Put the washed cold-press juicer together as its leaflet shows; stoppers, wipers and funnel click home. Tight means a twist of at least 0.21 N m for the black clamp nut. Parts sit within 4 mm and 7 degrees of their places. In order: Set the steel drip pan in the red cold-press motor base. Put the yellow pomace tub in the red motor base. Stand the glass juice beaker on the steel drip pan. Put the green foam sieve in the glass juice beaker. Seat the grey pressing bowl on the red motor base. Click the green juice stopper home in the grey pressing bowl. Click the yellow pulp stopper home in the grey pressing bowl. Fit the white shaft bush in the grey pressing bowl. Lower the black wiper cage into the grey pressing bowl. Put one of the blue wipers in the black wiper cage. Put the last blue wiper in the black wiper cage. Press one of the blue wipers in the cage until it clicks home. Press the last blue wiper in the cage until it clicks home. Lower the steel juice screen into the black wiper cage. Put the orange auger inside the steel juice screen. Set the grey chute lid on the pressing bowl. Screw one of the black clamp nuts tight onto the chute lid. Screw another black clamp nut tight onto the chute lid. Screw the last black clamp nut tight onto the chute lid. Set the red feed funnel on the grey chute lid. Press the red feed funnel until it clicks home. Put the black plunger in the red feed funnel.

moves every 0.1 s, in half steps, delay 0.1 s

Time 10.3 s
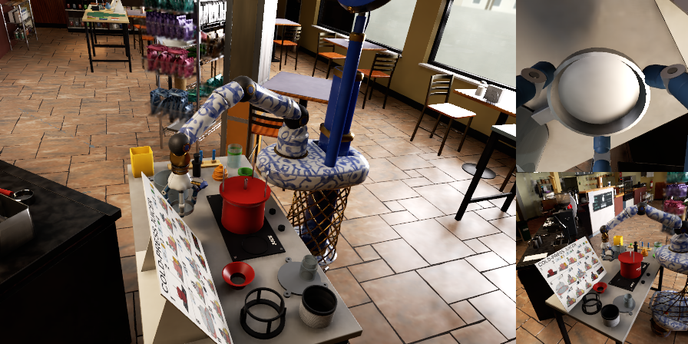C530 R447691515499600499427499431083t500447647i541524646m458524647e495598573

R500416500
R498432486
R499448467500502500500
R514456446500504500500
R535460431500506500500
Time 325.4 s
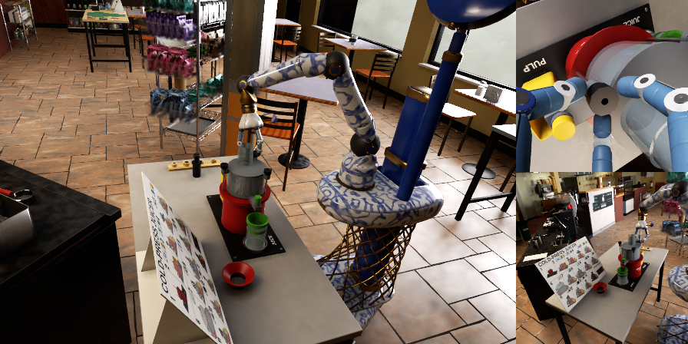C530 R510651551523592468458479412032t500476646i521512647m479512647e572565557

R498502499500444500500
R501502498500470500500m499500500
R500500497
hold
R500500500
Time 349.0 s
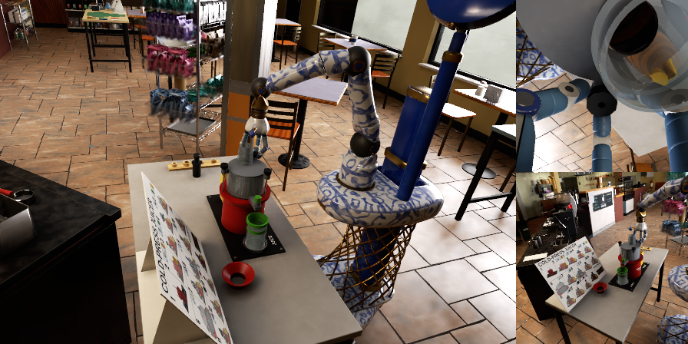C530 R511651550499600500427499568027t500479646i518510646m481511646e587559549

Rt500499500i496498500
Rt500505498i494497498m505497498
Rt500516492i482489489m519490490
Rt500522488i476486483m525486485
Rt500520489m523487486
Ri477487485
Rt500521488i475486482m526485483
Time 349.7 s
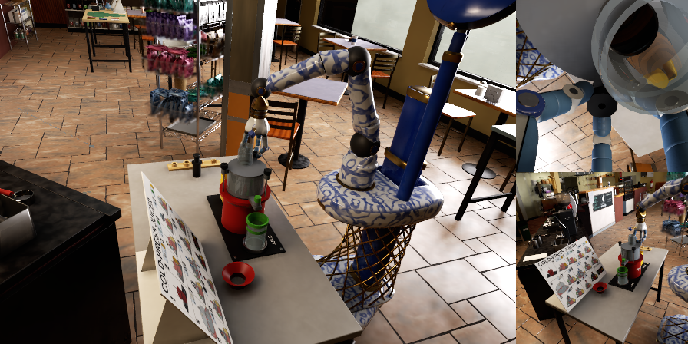C530 R511651550499600500427499568020t500483646i515508646m483510645e587559549

Rt500524486i472484479m529483480
Rt500526484i469483476m531482477
hold
R500498503500520500500
R500498503500552500500
R499498502500574500500
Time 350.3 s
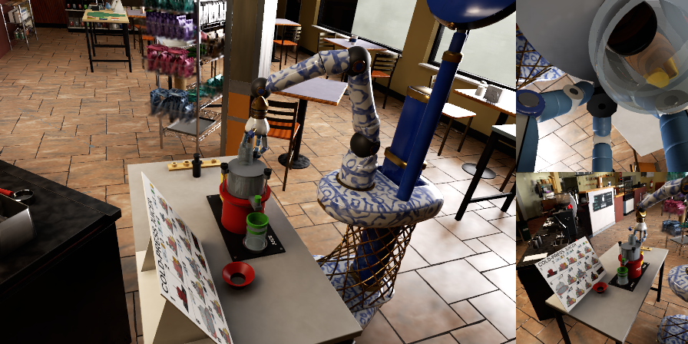C530 R511651550499600500431499573019t500483646i515507645m483510645e587559549

R499498502500582500500
R500498503500564500500m529480477
R502498501500532500500
Ri467486475
hold
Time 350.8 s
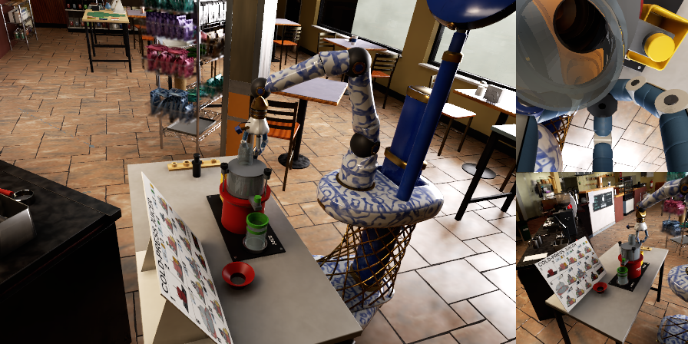C530 R510651550499600500482500598019t500483646i515507645m484510645e587559547

hold
R502498501500512500500
R502498501500524500500
R502498501500518500500m529479477
hold
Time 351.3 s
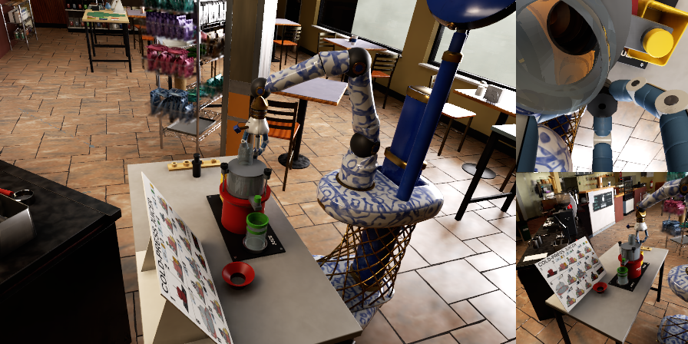C530 R510651550499600500493500600019t500483646i515507645m483510645e587559547

hold
R502498501500498500500t500520489i474489483m523484484
R502498501500488500500t500507497i490496496m509494496
R503498502500456500500t500499500i501500500m500501500
R503496502500422500500t500499500i501500500m500501500
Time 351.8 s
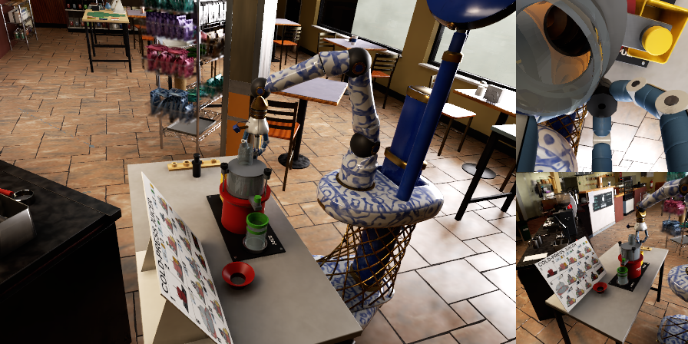C530 R510651550499600500491500600020t500483646i515508646m483510645e587559547

R503498502500404500500t500499500i501500500m499501500
R502498501500408500500t500499499i501501499m498501499
R502498501500442500500t500496499i505503499m495503500
Rt500494500i506504500
R500500500m497502501
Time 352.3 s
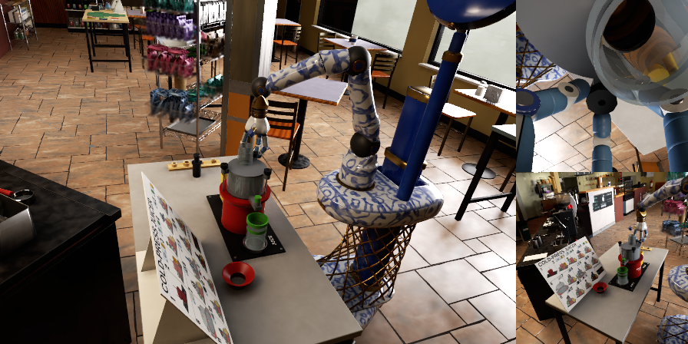C530 R511651551499600500427499569030t500478646i520510646m479512645e587559550

R500500500500500500500i502502501
Rt500502501i498500501m501500501
Rt500504500i496498500m503498500
Rt500505500i495498500
Rt500506500i495497500m504498500
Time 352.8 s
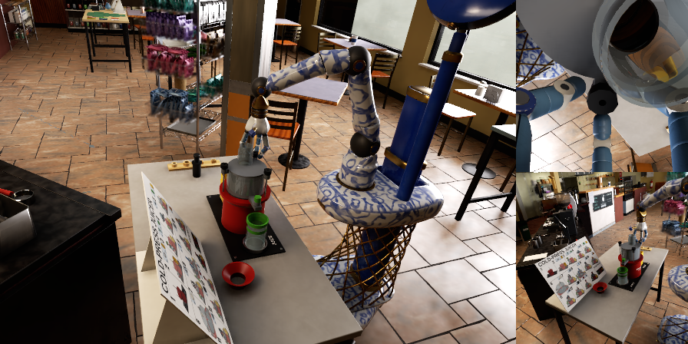C530 R511651551499600500427499569032t500477647i521512647m479512646e587559550

Rt500505500i495497500m504498500
Rt500505500i495497500
Rt500500499i499500499m504498500
Rt500502499i498498499m500499500
Rt500512494i485491491m513492493
Rt500522489i473484483m524486484
hold
